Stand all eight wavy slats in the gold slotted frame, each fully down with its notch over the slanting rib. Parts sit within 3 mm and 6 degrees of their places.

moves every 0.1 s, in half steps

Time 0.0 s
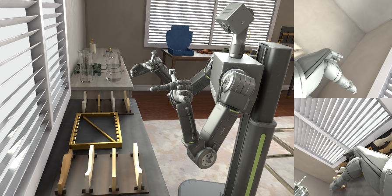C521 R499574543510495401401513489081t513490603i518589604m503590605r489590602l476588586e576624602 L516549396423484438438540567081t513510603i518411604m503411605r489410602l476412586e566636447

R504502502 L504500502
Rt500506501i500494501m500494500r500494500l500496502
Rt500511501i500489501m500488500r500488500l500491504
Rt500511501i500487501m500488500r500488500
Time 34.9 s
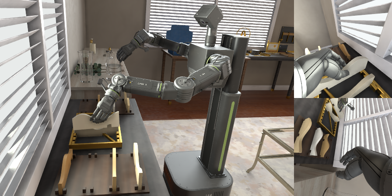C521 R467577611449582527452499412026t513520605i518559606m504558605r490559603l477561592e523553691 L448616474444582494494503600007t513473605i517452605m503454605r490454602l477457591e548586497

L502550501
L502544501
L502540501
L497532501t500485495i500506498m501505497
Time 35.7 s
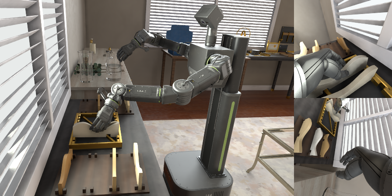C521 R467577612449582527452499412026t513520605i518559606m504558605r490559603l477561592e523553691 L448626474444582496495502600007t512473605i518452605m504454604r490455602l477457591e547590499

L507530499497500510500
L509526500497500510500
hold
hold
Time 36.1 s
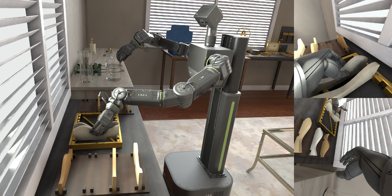C521 R466577611449582527452499412026t513520605i518559606m504558605r490559603l477561592e523553691 L448630474440580495495503600008t512473605i518452605m504454604r490455602l477457591e549593498

hold
Lm499504499r500502499l500499500
hold
Lt500492498i500504499m500502499r500501500
L504496500t500501500i500501500m501500499r500499500l500501500
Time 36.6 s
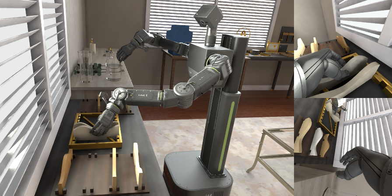C521 R467577611449582527452499412026t513520605i518559606m504558605r490559603l477561592e523553691 L448630474439579495495503600008t513473605i518451605m503453605r489455602l477456591e550593498

Li500499500m501499499l500499500
Lt500502500i500498500m501498500r500498500
L502496501t500501500i500497500m500498500r500497500l500497500
Lt500502500i500497500m500497501r500496500l500497500
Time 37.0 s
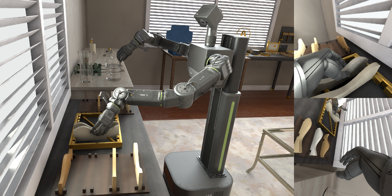C521 R467577611449582527452499412026t513520605i518559606m504558605r490559603l477561592e523553691 L448630474439579494495503600013t513475605i518449606m504451604r489453602l477455591e550593498

Lt500504500i500495500m500494501r500491500l499491500
Lt500502500m500494501r500492500l499491501
Lt500501499m499495500l500492501
L502490501l500494500
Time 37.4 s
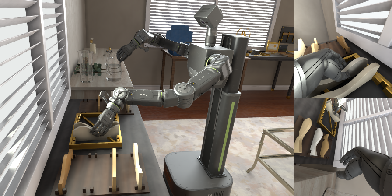C521 R467577611449582527452499412026t513520605i518559606m504558605r490559603l477561592e523553691 L448629474439579494495503600020t513478605i518445606m504445605r489444602l477446592e550593498

L503472504t500499500i499500500m499500500r500500501l500497500
L504450502497504496500t499502500i499497500m500497500r500497500l500495500
L508432497493508492500e501460480
L515428488488516485500t500502500i500497500
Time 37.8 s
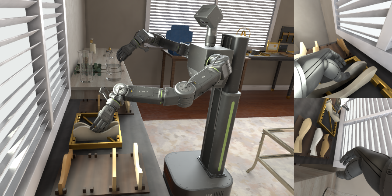C521 R467577611449582527452499412026t513520605i518559606m504558605r490559603l477561592e523553691 L448625474440580495496504600022t513478605i517443606m503443605r489443602l477441592e550590496

L523434476482524478500
L533448465479530471500
L541460458475532469500
L546472454475534469500
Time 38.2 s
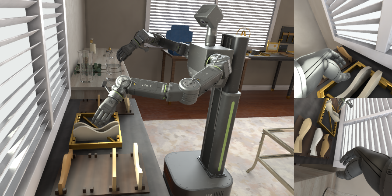C521 R467577611449582527452499412026t513520605i518559606m504558605r490559603l477561592e523553691 L452615470449586494509513599026t513480605i517441606m504442605r489441602l477439592e554584490

L549480453475534469500
L549486451476534468500
L550490449476534468500
L550494449475532469500
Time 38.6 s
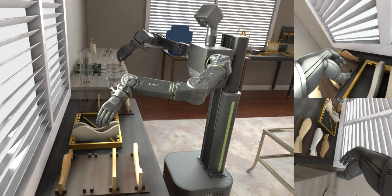C521 R467577611449582527452499412026t513520605i518559606m504558605r490559603l477561592e523553691 L461611461465593489533523591026t513480605i517441606m504442605r489441602l477439592e561581484

L550496449475532469500
L551498452475532469500
L552500450475534469500
L551500452475534469500
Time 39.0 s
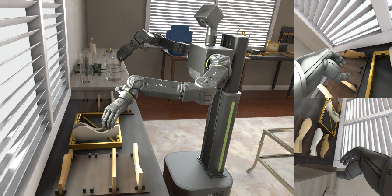C521 R467577611449582527452499412026t513520605i518559606m504558605r490559603l477561592e523553691 L469611453478596481553528580026t513480605i517441606m504442605r489441602l477439592e568579479

L552500450475534469500
L551500452476534468500
L551500452473534469500e538476479
L551502452473532469500
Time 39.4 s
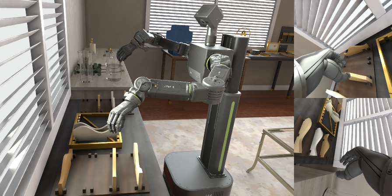C521 R467577611449582527452499412026t513520605i518559606m504558605r490559603l477561592e523553691 L477611445490595471572527564026t513480605i517441606m504442605r489441602l477439592e575577475

L551502452473532469500
L551502452475532469500
L552502450476534468500
L553504453476534468500
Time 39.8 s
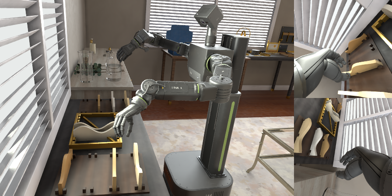C521 R467577611449582527452499412026t513520605i518559606m504558605r490559603l477561592e523553691 L484611438499591460584523549026t513480605i517441606m504442605r489441602l477439592e581574472

L553506453475532469500
L553508453475532469500
L550508454477532470500
L545510460478528473500
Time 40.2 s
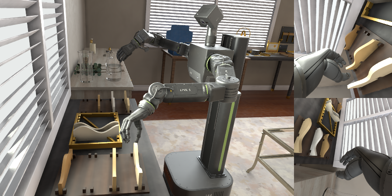C521 R467577611449582527452499412026t513520605i518559606m504558605r490559603l477561592e523553691 L494612428506584446596511528026t513480605i517441606m504442605r489441602l477439592e588573470

L540512466480524477500
L530514477485518481500
L519514485488514487500
L511512492
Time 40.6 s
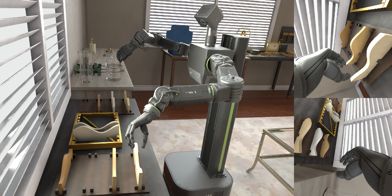C521 R467577611449582527452499412026t513520605i518559606m504558605r490559603l477561592e523553690 L499613423508578437599502515026t513480605i517441606m504442605r489441602l477439592e591572469

L505506498497504496500
hold
hold
hold
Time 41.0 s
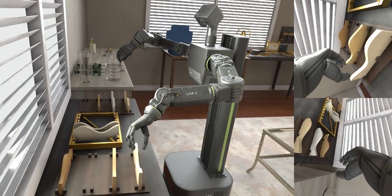C521 R467577611449582527452499412026t513520605i518559606m504558605r490559603l477561592e523553690 L499614423509577436599500514026t513480605i517441606m504442605r489441602l477439592e591572469

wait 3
L501500503
hold
hold
L501520503
L500540504
L500572504500502500500
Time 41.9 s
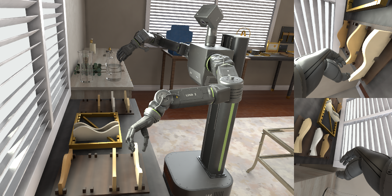C521 R467577611449582527452499412026t513520605i518559606m504558605r490559603l477561592e523553690 L499617423509577436599500514026t513480605i517441606m504442605r489441602l477439592e591573469

L497592505
L500596504
L501584503t500496500i500504500m500502500r500502500l500503500
L501562503t500494500i500506500m500505500r500505500l500505500
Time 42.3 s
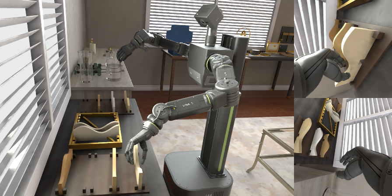C521 R467577611449582527452499412026t513520605i518559606m504558605r490559603l477561592e523553690 L499632423508577436599500513023t513478605i517443606m504443605r489442602l477441592e589578470

L501542503t500494500i500506500
L501524503t500495500i500506500m500505500r500505500l500505500
Lt500495500i500506500m500505500r500505500l500505500
Lt500497500i500506500m500505500r500505500l500506500
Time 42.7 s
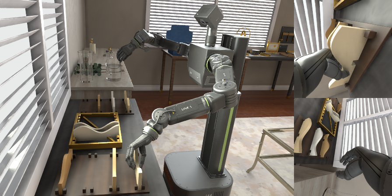C521 R467577611449582527452499412026t513520605i518559606m504558605r490559603l477561592e523553690 L499636423508577436599500513011t513473605i517450606m504449605r489448602l477447592e587580471

Lt500500499i500507500m500505500r500505500l500506500
Li500502499m500505500r500505500l500506500
Lm500505500r500505500l500506500
Lt500499500m500505500r500505500
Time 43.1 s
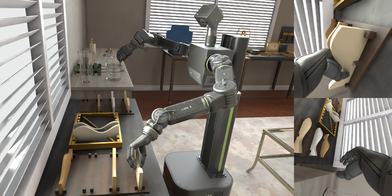C521 R467577611449582527452499412026t513520605i518559606m504558605r490559603l477561592e523553690 L499636423508577436599500513010t512476605i518453605m503454606r489454602l477454592e587580471

L504500502t501493499i500506499m500500499r500506500l500505500
L504492502t501486496i500509498m500501498r500501499
L504476502t502481494i499511497m500502498r501502499e504480496
L501448503500504500500t501482494r501502499
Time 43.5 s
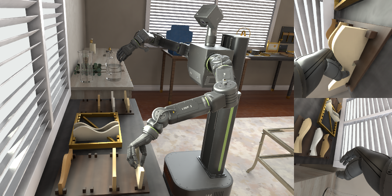C521 R467577611449582527452499412026t513520605i518559606m504558605r490559603l477561592e523553690 L499634423508577436599500513008t513474605i518454606m503454605r489455602l477458592e588579471

L503414504500514500500m500503499r501502499
L497392519501522498500
L492382547501530498500i500511496r500503499
L482396580502536496500
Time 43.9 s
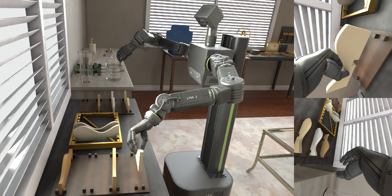C521 R467577611449582527452499412026t513520605i518559606m504558605r490559603l477561592e523553691 L498618427501577436600499501007t513474604i518454606m503454605r489455602l477458592e592573469

L473420612502538496500
L465450630502540496500
L462474642502538496500
L462490646504538497500
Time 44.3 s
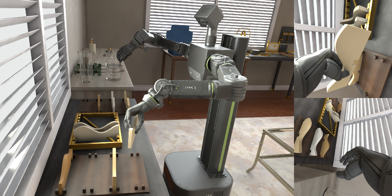C521 R467577611449582527452499412026t513520605i518559606m504558605r490559603l477561592e523553690 L492610446489578438598497480007t513474604i519454606m503454605r489455603l477458592e594571469

L460496650504538497500
L460500650504538497500e463496506
L460500650504538497500
L461500648504538497500t500484495i498512495
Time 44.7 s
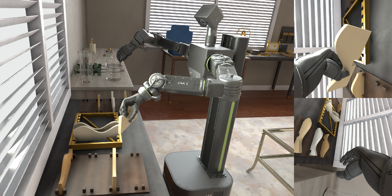C521 R467577611449582527452499412026t513520605i518559606m504558605r490559603l477561592e523553690 L485609470478579442592496460007t513474604i519454606m503454605r489455603l477458592e589571470

L461500648504538497500
L461502648502540496500
L461500648502540496500
L461500648504538497500
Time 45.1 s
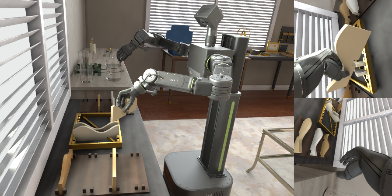C521 R467577611449582527452499412026t513520605i518559606m504558605r490559603l477561592e523553690 L479610490469580448583495444007t513474605i517454606m503454605r489456603l477458592e580572472

L461500648504538497500
L462500646504538497500e421498536
L462500646504538497500
L462500646504538497500t499484495m500501500r501503499
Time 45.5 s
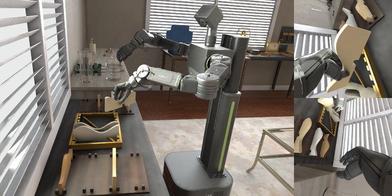C521 R467577611449582527452499412026t513520605i518559606m504558605r490559603l477561592e523553690 L472609513461581456569495428007t513474605i517454606m503454605r489456603l477458592e569573477

L462500646502538496500
L460500646502538496500
L460500646504538497500
L461500644504538497500
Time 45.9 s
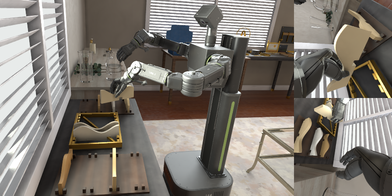C521 R467577611449582527452499412026t513520605i518559606m504558605r490559603l477561592e523553690 L464610540454583468551494414008t512474605i517454606m503454605r490456603l477458592e555575486

L463500640504538497500e423492577
L466500629504534497500
L470500613503530499500
L477500589503524499500
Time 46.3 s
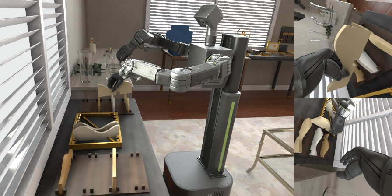C521 R467577612449582527452499412026t513520605i518559606m504558605r490559603l477561592e523553691 L458610560451584478534495406008t512474605i517454606m503454605r490456603l477458592e544574498

L483500565502518501500
L491498540502512501500
L496500521
L501500507
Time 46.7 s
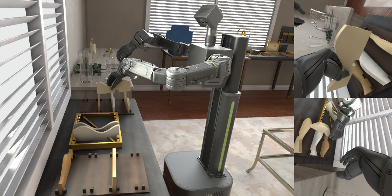C521 R467577612449582527452499412026t513520605i518559606m504558605r490559603l477561592e523553691 L456609567449584482528496404008t512474605i517454606m503454605r490456603l477458592e540575504

hold
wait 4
L504502497
hold
Li499513495r500504498
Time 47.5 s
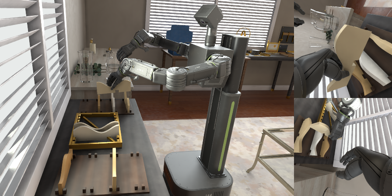C521 R467577612449582527452499412026t513520605i518559606m504558605r490559603l477561592e523553691 L456610567449584482527496404008t512474605i517454606m503454605r490456603l477458592e540575504

hold
L503500499
hold
hold
B501505499
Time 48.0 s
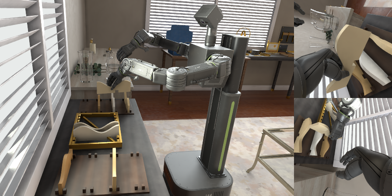C521 R467577612449582527452499412026t513520605i518559606m504558605r490559603l477561592e523553691 L456610567449584482527496404008t512474605i517454606m503454605r489456602l477458592e540575504

B502514496
B504524493
B506534491
B508543489
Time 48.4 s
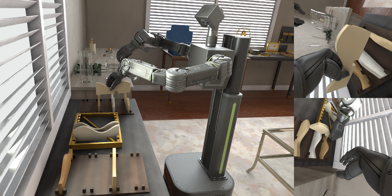C521 R467577606450582527451499413026t513520605i518559606m504558605r490559603l477561592e524553683 L456609561449584482526496403008t512474605i517454606m503454605r489456602l477458592e539575496

B510551487
B511559485
B512564483
Lt499485495i500513494m500501500r501503499 B513567481
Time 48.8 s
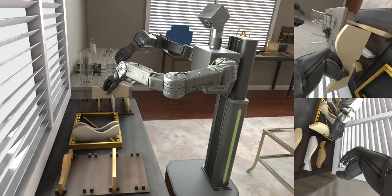C521 R467577588451582529447499415026t513520605i518559606m504558605r490559603l477561592e528553663 L454610544448584485522496402008t512474605i517454606m503454605r489456602l477458592e534575476

L504500496500500500500 B513569481
B513571481
B513571481
B513569482
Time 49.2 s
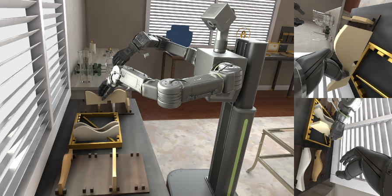C521 R466577565453582533442499418026t513520605i518559606m504558605r490559603l477561592e531553639 L450610522447584488516496401008t512475605i517455606m503454606r489456603l477458592e527575451

L505496507 B512566483
B512561484
B511555485
B509547486
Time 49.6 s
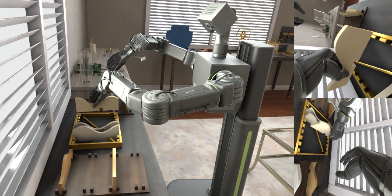C521 R462578545454582535439500421026t513520605i518559606m504558605r490559603l477561592e536554621 L445611502447584490512496401008t512475605i517455606m503454606r489456603l477458592e519573429

B505539486
L511496492 B501531486
L512498481501500498500 B500522492
B499511497
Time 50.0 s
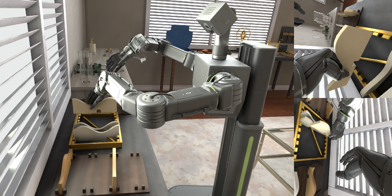C521 R462577538455582536437499422026t513520605i518559606m504558605r490559603l477561592e536552608 L443610496446584491509496401008t512475605i517455606m503454606r489456603l477458592e516573416

L510500507
hold
L508500506
hold
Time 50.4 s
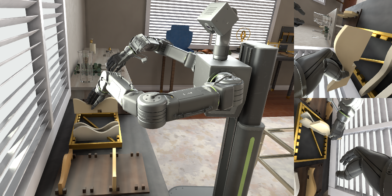C521 R463577537455582536437499423026t513520605i518559606m504558605r490559603l477561592e536552607 L445609495447584492509495400008t512475605i517455606m503454606r489456603l477458592e516573415

hold
hold
hold
hold
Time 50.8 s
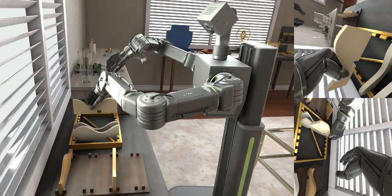C521 R462577537455582536437499423026t513520605i518559606m504558605r490559603l477561592e536552607 L444610495447584492509496400008t512475605i517455606m503454606r489456603l477458592e516573415

hold
R504500500 L506500501
hold
hold
R505502503 L512510499498496499500
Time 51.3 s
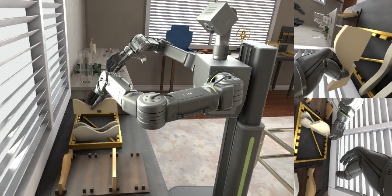C521 R463577537455582536437499423026t513520605i518559606m504558605r490559603l477561592e536552607 L444610494447584492509496400008t512475605i517455606m503454606r489456603l477458592e516573415

L513524497498494499500
L514542494496492498500
L513556496496492498500
L513562496
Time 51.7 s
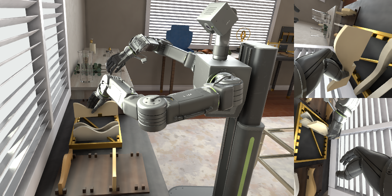C521 R463577537455582536437499423026t513520605i518559606m504558605r490559603l477561592e536552607 L445615493448585489512495401008t512475605i517455606m503454606r489456603l477458592e516575414

L512564499498496499500
L509554500
L508540502
L508524502
